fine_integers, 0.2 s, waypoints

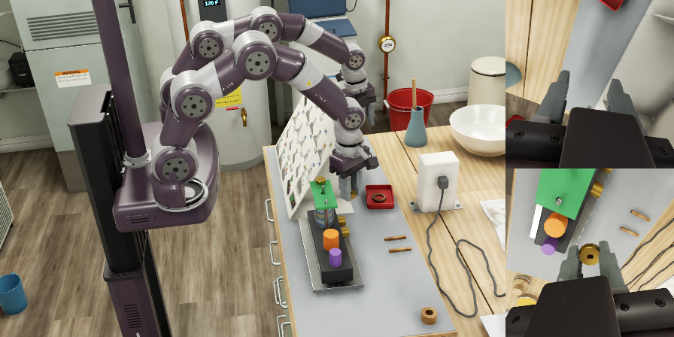R 479 -156 221, 1 0 -100, 82 57 1, 25. L 590 216 203, 12 0 -99, -98 -17 -12, 51. Base. Camera 221 -1419 1131, 1 84 -54, 99 -7 -9
47935,-15648,22067,14508,27721,56,2510,58979,21629,20256,-23382,19753,-1355,5093,0,0,0

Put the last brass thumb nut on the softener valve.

44843,-13847,21683,8456,30231,123,1722,58976,21619,20264,-23375,19746,-1358,5093,18,6,-2
